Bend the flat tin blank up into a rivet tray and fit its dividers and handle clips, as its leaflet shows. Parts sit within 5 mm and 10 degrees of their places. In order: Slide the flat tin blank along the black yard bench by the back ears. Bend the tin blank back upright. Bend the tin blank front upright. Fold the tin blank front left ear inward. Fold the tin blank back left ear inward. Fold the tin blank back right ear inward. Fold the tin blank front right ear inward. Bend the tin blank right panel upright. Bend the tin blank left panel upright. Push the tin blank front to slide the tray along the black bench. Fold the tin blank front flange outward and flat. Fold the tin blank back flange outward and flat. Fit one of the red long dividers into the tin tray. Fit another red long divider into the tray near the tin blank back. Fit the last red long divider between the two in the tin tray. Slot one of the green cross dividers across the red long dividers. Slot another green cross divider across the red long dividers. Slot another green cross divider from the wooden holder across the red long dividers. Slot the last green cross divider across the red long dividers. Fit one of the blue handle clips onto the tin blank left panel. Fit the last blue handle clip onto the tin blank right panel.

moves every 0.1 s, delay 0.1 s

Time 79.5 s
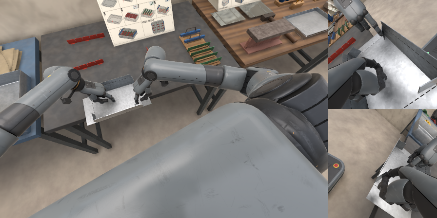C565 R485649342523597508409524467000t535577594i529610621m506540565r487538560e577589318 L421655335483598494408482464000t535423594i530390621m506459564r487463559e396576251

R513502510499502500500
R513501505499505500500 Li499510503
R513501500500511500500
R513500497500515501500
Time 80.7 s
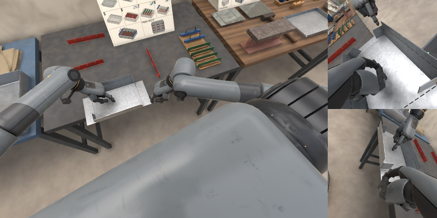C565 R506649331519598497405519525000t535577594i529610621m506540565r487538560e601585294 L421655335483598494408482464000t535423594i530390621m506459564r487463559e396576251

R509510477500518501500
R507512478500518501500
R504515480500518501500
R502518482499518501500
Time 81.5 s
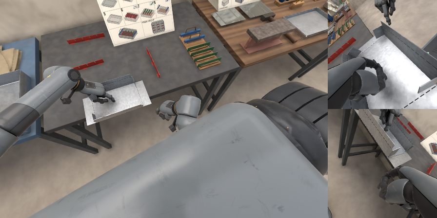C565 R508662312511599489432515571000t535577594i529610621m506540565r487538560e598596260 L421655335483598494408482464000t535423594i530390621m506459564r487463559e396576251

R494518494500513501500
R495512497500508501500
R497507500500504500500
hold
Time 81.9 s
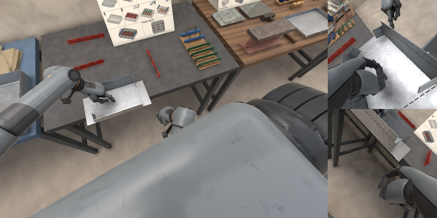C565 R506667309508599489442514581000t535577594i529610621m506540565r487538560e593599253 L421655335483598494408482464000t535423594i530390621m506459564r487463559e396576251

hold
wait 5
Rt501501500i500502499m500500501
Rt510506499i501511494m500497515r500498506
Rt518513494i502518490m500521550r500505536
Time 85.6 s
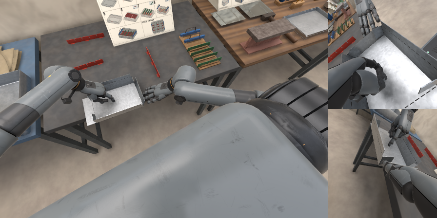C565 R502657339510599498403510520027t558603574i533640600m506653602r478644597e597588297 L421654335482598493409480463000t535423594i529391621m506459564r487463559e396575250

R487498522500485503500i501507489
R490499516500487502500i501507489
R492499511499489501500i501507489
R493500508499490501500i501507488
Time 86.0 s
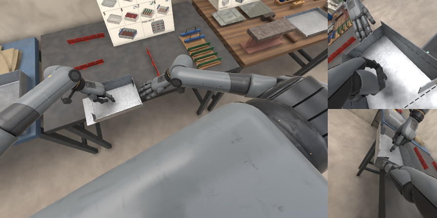C565 R499656346508600500400508501028t558603574i533642598m506652602r478644597e593584307 L421654335482598493409480463000t535423594i529391621m506459564r487463559e396575250

R493500506500491501500i501507488m500501499
R492501503500493500500i501507487 Li499507502
R492501502499495499500i501506488
R492501501499496499500i501505489m500503496
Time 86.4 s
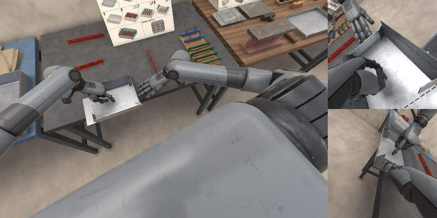C565 R497655348507600501401507491030t558603574i534648590m506650605r478644597e591584311 L421654335482598493409480463000t535423594i529390621m506459564r487463559e396575250

R492500500500497497500i500501497
R491498498500498493500i500497504m500505494
R490495497501499491500i499496506m500507493
R489494496501499490500m500507492
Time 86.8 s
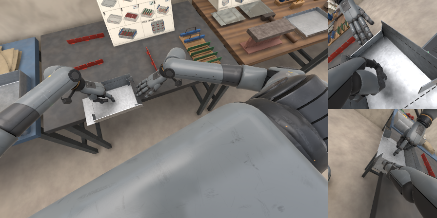C565 R494653348514599502402515489028t558603574i534645594m506651604r478644597e588584314 L421654335482598493409480463000t535423594i529390621m506459564r487463559e396575250

R488495496501499487500
R486496496501499485500m500501499
R487497496501500485500m500503496
R489498497501500487500m500500499
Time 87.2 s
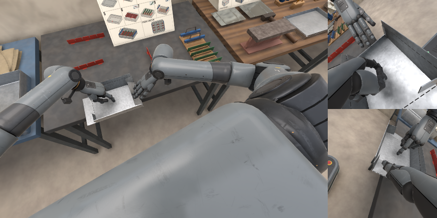C565 R490650346535594504407535489030t558603574i533644596m506654601r478644597e579585319 L421654335482598493409480463000t535423594i530390620m506459564r487463559e396575250

R491501498501500490500m500500499
R492503499500499492500m500503495
R495504500500500493500
Rm500505492
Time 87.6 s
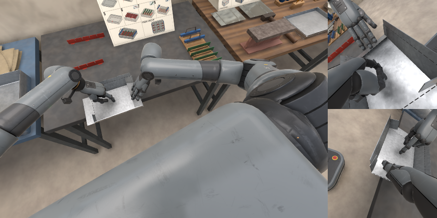C565 R488649346542591505410542490029t558603574i533644596m506652603r478644597e573586323 L421654335481598493409480463000t535423594i530390620m506459564r487463559e396575250

Rm500505492
Rm500505492
Rm500504492
Rm500504491
Rm500502493
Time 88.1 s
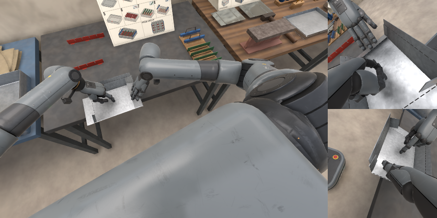C565 R488649346542591506410542490029t558603574i533644596m506654600r478644597e572586323 L421654335481598493409480463000t535423594i530390621m506459564r487463559e396575250

Rm500505491
Rm500502497
Rm500501500
Rm500498504
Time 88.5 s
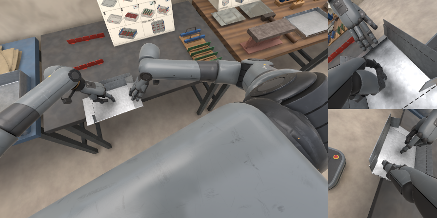C565 R488649345543590505410543490031t558603574i533644596m506657592r478644597e572586323 L421654335482598493409480463000t535423594i530390620m506459564r487463559e396575250

Rm500498505
Rm500497506
Rm500496506
Rm500494508
Rm500494508 Li499508503
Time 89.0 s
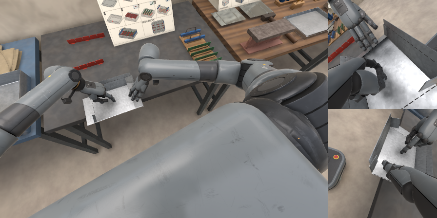C565 R488649345543590505410543489031t558603574i533644596m506658594r478644597e572586323 L421654335482598493409480463000t535423594i530390620m506459564r487463559e396575250

Rm500493509
Li499509503
Rm500494508
Rm500493508
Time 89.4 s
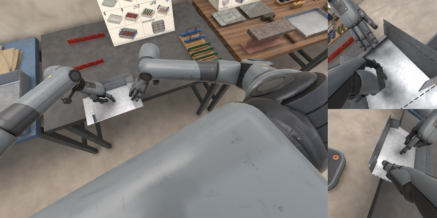C565 R487649345542590506410543489031t558603574i533644596m506656596r478644597e572586323 L421654335482598493409481463000t535423594i530389620m506459564r487463559e396575250

R502504502499500498500m500493508
Rm500493509
Rm500492510
Li499509504
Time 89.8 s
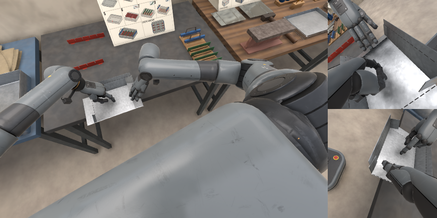C565 R487649345542591505410542489030t558603574i533644596m506656598r478644597e573586323 L421654335482598493409481463000t535423594i530390620m506459564r487463559e396575250

hold
Rm500492509
R502505502m500492509 Li499508503
Li499509503
Rm500491510 Li499508502
hold
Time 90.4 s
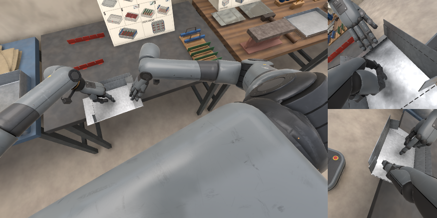C565 R487649345541591505410542489030t558603574i533644596m506655599r478644597e573586323 L421654335482598493409481463000t535423594i530390621m506459564r487463559e396575250

R504503503
R506500503
R508498504m500493507 Li499509502
R509496505 Li499509502
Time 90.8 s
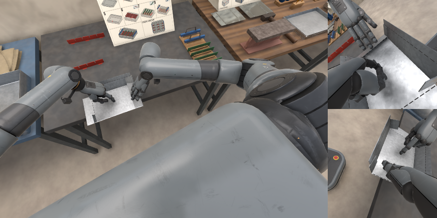C565 R489648346542590505410543489027t558603574i533644596m506648607r478644597e574585323 L421654335482598493409481463000t535423594i530390621m506459564r487463559e396575250

R509496506m500499501
R510497507m500501499 Li499510503
R510499507m500502497 Li499511503
R510500506m500503497
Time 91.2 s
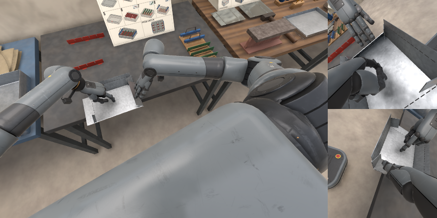C565 R494646347543590505411544489026t558603574i533644596m506646609r478644597e577583322 L422654335482598493409480463000t535423594i529391620m506459564r487463559e396575250

R510500507i500499500m500505495
R510500507m500505495
R508491506i500502498 Li499510504
R505475504i500502498
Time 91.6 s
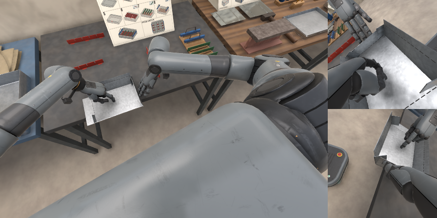C565 R499645349544590505411544489027t558603574i533641599m506652603r478644597e581580322 L422654335482598493409480463000t535423594i529391620m506459564r487463559e396575250

R501468500 Li499511504
R496474496i500502497 Li499509503
R495484496 Li499508503
R496494499i500500499
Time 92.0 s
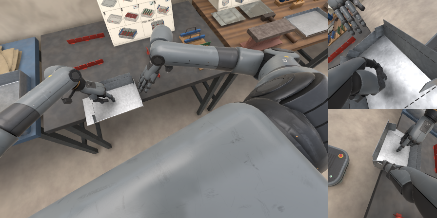C565 R499633348543590505411544489029t558603574i533644595m506653602r478644597e583577324 L422654335482598493409480463000t535423594i529391621m506459564r487463559e396575250

Ri500499502
hold
hold
hold
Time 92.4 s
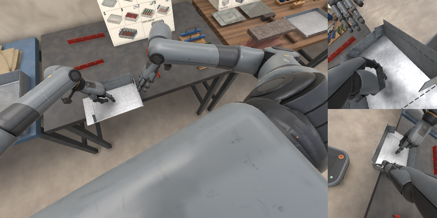C565 R498632348544590505411544489029t558603574i533643596m506653602r478644597e583577324 L421654335482598493409480463000t535423594i530390621m506459564r487463559e396575250

Ri500500499
Rt500498503i500497503m500492508r500498502
Rt498492510i499491509m500447525r502478517
Rt493485516i497478519m500401503r507424519
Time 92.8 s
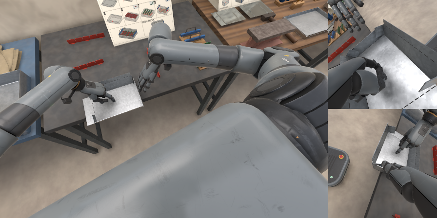C565 R498632348544590505411544489021t558600578i533639600m506635616r479638603e583577324 L421654335482598493409481463000t535423594i530390621m506459564r487463559e396575250

Rt483480516i497474519m500405459r509399480
Rt482482511i498480513m500446443r506424444
Rt486490504i499488506m500487460r501471446
Rt493494502
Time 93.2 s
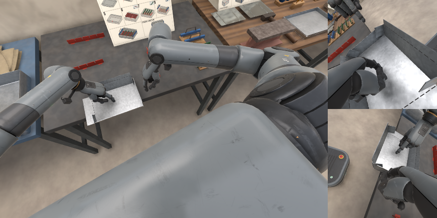C565 R498632348544590505411544489000t539580594i530613620m506540571r487536567e583577324 L421654335482598493409481463000t535423594i530390621m506459564r487463559e396575250

Rt497498499m500500494r500501493
R497502503t498499500 L496516496
R491503507500499501500 L497512498
R481505512499497502500t500499501 L497506499i499509503
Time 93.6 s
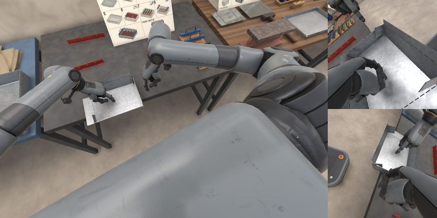C565 R497632348543590505411543489000t535578594i530611620m506540565r487537560e581577324 L421654335481598493409480463000t535423594i530390621m506459564r487463559e396575250

R467508518499495503500 L498500501
R456511519499493504500 L497493501498499505500
R450509507499493505500 L494481496499493504500
R449507491499493506500 L491470489500488502500i501496499
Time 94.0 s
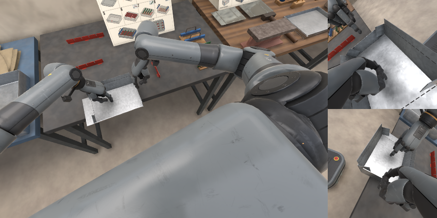C565 R480636353538592506410538480000t535577594i530611620m506540565r487537560e567581327 L421650333478597489412475460000t535423594i529398624m506459564r487463559e395573248

R449505482500492506500 L484469481501484501500i501493497
R452508481499492506500 L476475477502481500500i501493497
R462523486499493506500 L467485474502481499500e480486461
R475536492499493506500 L461493473501481499500
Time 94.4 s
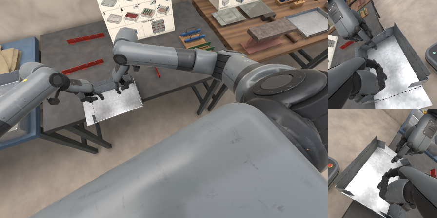C565 R460641347529595509410531469000t536577594i530611620m506540565r487537560e551586328 L411639324481597487425477438000t535423594i529391621m506459564r487463559e385567234

R489534497499495505500 L461497472501481499500
R498526500500497504500 L464498471501481499500
R501519500 L473501467501481499500
R502515500 L483506462501480499500
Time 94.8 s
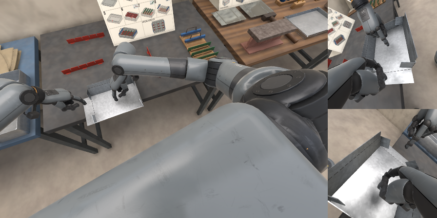C565 R457653346524597510411526464000t536577594i530611620m506540565r487537560e549589325 L396638311487598484445479419000t535423594i529390620m506459564r487463559e381562215

R503513501 L496512456502480499500
R505515502 L507516452502481500500
R506519502 L514518451501481500500
R507521502i500499500 L515520453501481499500
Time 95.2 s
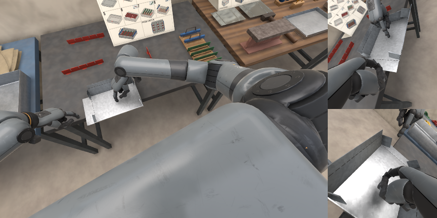C565 R456655348520598509410521463000t536577594i530611620m506540565r487537560e549590325 L398644291492598484471482406000t535423594i529390620m506459564r487463559e382557197

R506521502i500498501 L516524457501481498500
L517528464502481498500
Ri500496502 L518536476502481499500
Ri499495502 L519541487501482499500
